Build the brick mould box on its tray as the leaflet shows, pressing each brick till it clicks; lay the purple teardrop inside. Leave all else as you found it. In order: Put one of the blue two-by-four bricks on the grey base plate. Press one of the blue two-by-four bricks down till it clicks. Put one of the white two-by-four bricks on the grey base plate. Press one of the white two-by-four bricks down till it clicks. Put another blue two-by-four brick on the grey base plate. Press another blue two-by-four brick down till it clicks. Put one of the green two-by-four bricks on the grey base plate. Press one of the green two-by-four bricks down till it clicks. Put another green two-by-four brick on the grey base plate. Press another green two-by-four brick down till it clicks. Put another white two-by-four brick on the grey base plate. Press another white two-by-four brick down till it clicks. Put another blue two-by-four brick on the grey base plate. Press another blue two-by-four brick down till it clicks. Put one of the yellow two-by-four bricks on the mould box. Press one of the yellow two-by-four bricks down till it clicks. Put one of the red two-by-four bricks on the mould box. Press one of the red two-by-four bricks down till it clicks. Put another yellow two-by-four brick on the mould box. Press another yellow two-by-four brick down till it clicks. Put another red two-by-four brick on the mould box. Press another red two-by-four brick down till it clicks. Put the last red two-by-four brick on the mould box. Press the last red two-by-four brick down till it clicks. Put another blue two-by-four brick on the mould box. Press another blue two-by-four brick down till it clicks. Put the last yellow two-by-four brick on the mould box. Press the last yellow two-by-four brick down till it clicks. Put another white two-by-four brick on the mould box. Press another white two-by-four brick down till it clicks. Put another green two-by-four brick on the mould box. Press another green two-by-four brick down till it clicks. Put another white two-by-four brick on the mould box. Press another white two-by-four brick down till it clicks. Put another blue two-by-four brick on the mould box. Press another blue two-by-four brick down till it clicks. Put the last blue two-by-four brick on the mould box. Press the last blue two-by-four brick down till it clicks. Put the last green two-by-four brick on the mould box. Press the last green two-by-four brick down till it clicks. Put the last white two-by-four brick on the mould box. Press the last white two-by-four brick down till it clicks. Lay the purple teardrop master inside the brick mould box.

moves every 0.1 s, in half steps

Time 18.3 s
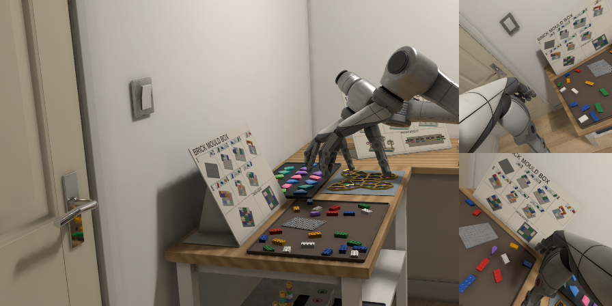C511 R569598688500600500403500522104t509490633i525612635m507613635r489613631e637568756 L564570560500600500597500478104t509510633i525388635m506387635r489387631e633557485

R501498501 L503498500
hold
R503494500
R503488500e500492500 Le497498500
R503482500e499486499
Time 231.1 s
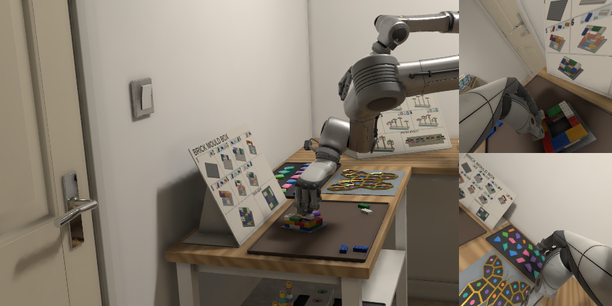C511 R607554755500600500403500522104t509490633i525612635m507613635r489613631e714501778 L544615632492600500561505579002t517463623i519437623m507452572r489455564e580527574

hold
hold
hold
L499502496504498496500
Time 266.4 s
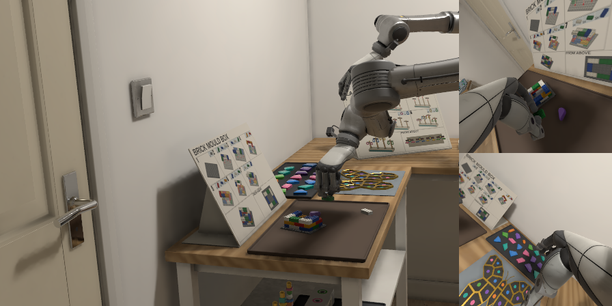C511 R607554755500600500403500522104t509490633i525612635m507613635r489613631e714501778 L560611655495600501568503574002t518462622i519436623m507453573r489455564e583530592

L419510439500484506500e494504467
L431516447501486504500
L447516459501490504500
L469512474500494503500
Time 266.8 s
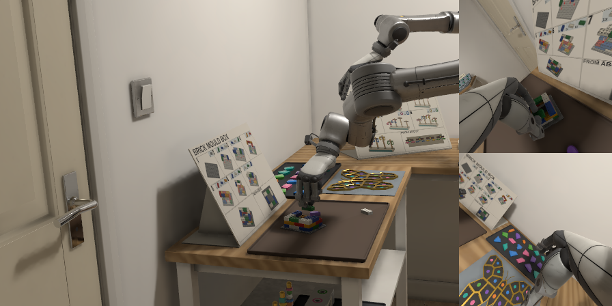C511 R607554755500600500403500522104t509490633i525612635m507613635r489613631e714501778 L546615646492600500561505579002t518462622i519436623m507453573r489455564e582532585

L488504487
hold
hold
hold
hold
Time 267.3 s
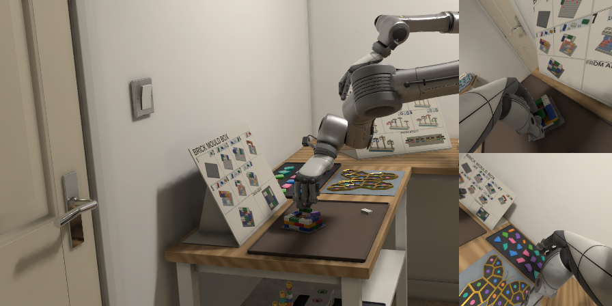C511 R607554755500600500403500522104t509490633i525612635m507613635r489613631e714501778 L545615645492600500560505580002t518462622i519436623m507453573r489455564e582532585

L504502496504502496500
L504504496510502490500
L502508496512502489500
L497510497512502492500
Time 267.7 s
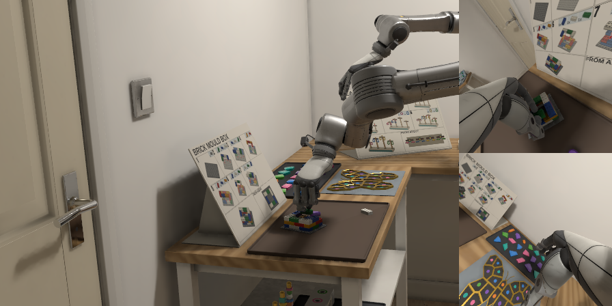C511 R607554755500600500403500522104t509490633i525612635m507613635r489613631e714501778 L546617645498600506561497579002t518462622i519436623m507453573r489455564e581533582

L496510498507500496500
L496506501
L497506503
L499506501
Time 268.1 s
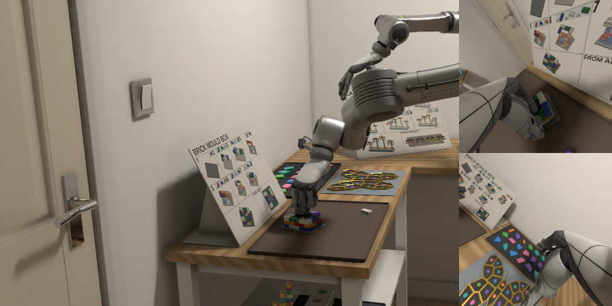C511 R607554755500600500403500522104t509490633i525612635m507613635r489613631e714501778 L544619646499600508561494579002t518462622i519436623m507453573r489455564e581534581

L501504501
L504502504
L506502506497500503500
L507502507494500506500
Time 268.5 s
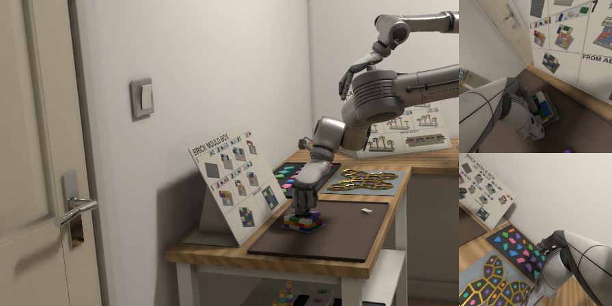C511 R607554755500600500403500522104t509490633i525612635m507613635r489613631e714501778 L545619646498600507561496579001t518462622i519436623m507453573r489455564e582535582

L506502506494500506500
hold
L503500500
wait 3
Lt500498500i500502500
L503498500t500501500i500501500
Li500499500
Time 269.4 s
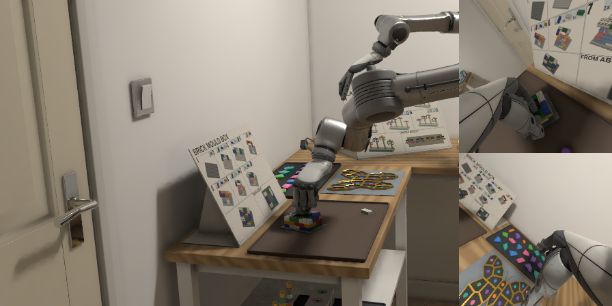C511 R607554755500600500403500522104t509490633i525612635m507613635r489613631e714501778 L545619647496600505561499579001t518462622i519436624m507453573r489455564e582535584

L503496497499502499500
L504490490496506496500t500502500i500498500
L505484485490512493500t500502500i500498500e499480499
L505488487t500503500m500500504r500501503e498484507
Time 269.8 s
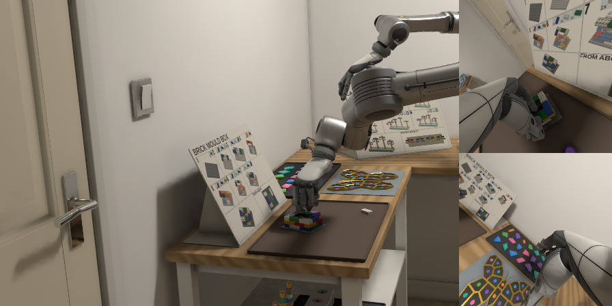C511 R607554755500600500403500522104t509490633i525612635m507613635r489613631e714501778 L546617645499600501564500576004t517464622i519434623m507453573r489455564e581533584

L503494494497504497500m500500506r500501505
L503498497r500501505
Lm500500504r500500504
Lt500499500i500501500r500500503
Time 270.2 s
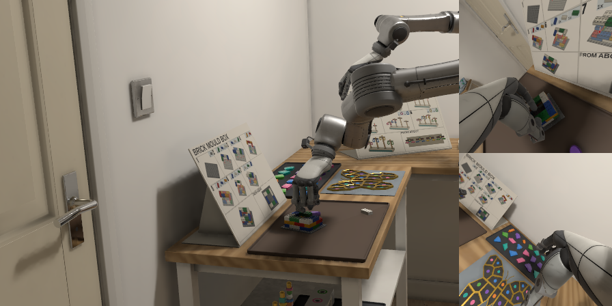C511 R607554755500600500403500522104t509490633i525612635m507613635r489613631e714501778 L546617645500600500566500575007t517466622i519433623m507453579r489457570e581532584

Lt501496500i500504500
hold
Lt501495500i500504500
Lt501496500i501504500
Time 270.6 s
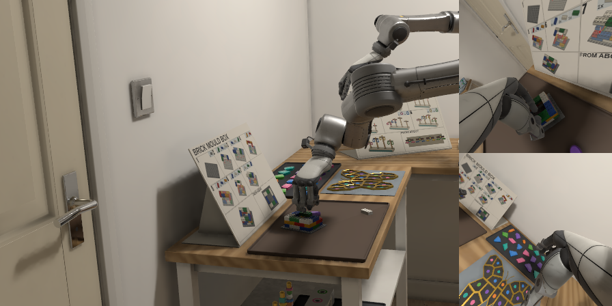C511 R607554755500600500403500522104t509490633i525612635m507613635r489613631e714501778 L546617645500600500566500575001t518462622i519437623m507453580r489456572e581532584

Lt501496500i501504500
Lt501496500i501505500
Lt501496500i500504500
L501500499t501496500i500504500
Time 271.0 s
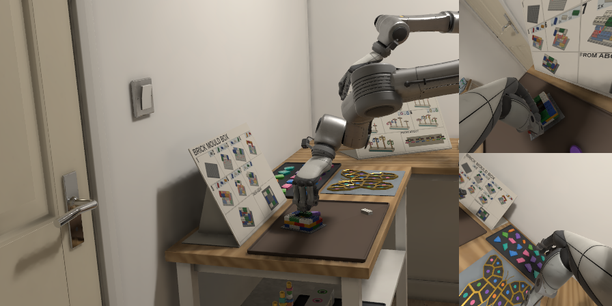C511 R607554755500600500403500522104t509490633i525612635m507613635r489613631e714501778 L546617645500600500566500575000t518457622i520442624m507453580r489456572e581532584

L501508499t501495498i501505497m499500499r500500499
L503518497t501486494i502513492m500500497r500500497
L502524496t501491496i502509495m500500496
L501528499t500494499i498505499r500500497
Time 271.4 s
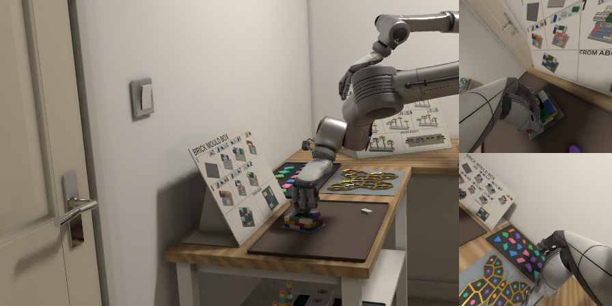C511 R607554755500600500403500522104t509490633i525612635m507613635r489613631e714501778 L546618645500600500566500575000t519454621i525445621m507453577r489456569e582533584

L501532499t500494499m500500497r500500497
L502536496t501493499i499506499m500500497r500500497
L502536496t501492498i501507498r500499498
Lt501491498
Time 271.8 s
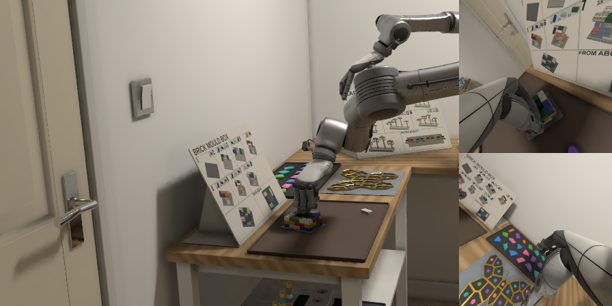C511 R608554755500600500403500522104t509490633i525612635m507613635r489613631e713501778 L546619645499600501566500575000t519455620i521445621m507453573r489456566e582534584

Lt501490498i501508498r500499499
Lt501489498m500499500
L503532497t501489497i501508498
L503514497t500494499i500503499m500500501r500500501
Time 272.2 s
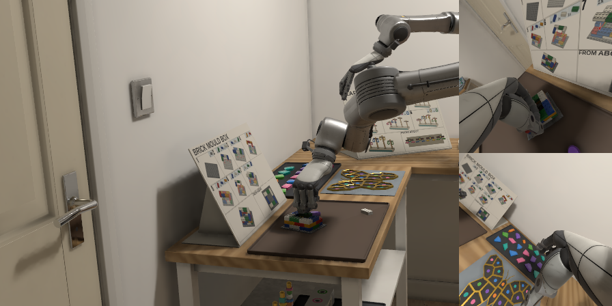C511 R608554755500600500403500522104t509490633i525612635m507613635r489613631e713502778 L546619645499600501566500575000t519456620i520445620m507452573r489455565e582534584

L503494497t499505502i499493502m500501504r500501504
L503480497t498512502i498486503m500500506r500501506
L510470499t498512502i498487503m499500506r500501505
L534464506499506501500m499500502e499474499
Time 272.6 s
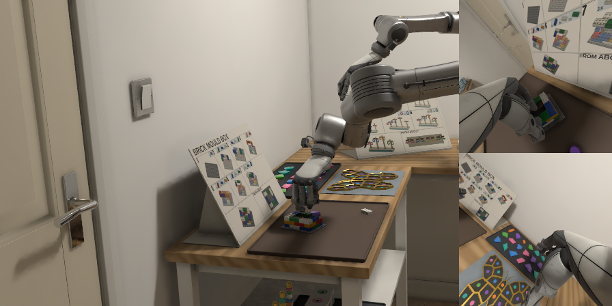C511 R607554755500600500403500522104t509490633i525612635m507613635r489613631e714501778 L546615645500600500566500575008t517466622i518432624m507453580r489456571e581532583

L560466517500514500500i499497500m500500501e499474501
L586476526500522500500e500484508
L601488534500524500500t500501500e502494517
L608498535500526500500e504502527
